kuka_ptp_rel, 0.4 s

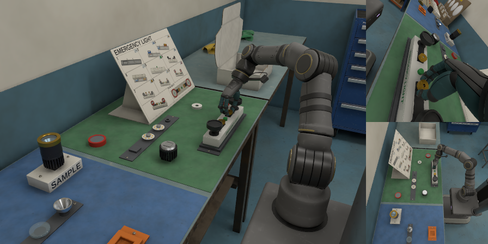R joints 82 32 40 81 15 85 -108, 368 -268 843, 0 -1 -100, 48 88 -1, 18, tips 11 22 105, 20 52 106, 6 53 105. Torso joints 353. Base. Camera 59 757 1357, 38 -80 -47, -90 -44 1

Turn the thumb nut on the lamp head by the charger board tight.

PTP_REL {A1 2.59, A2 -22.53, A3 -3.47, A4 24.23, A5 15.33, A6 -30.78, A7 30.32}
GRIP(2.6)
SET_thumb({thumb_x 1.5, thumb_y 3.9, thumb_z -1.5})
SET_index({index_x -0.1, index_y -0.9, index_z -0.5})
SET_middle({middle_x 0.0, middle_y -2.3, middle_z -0.6})
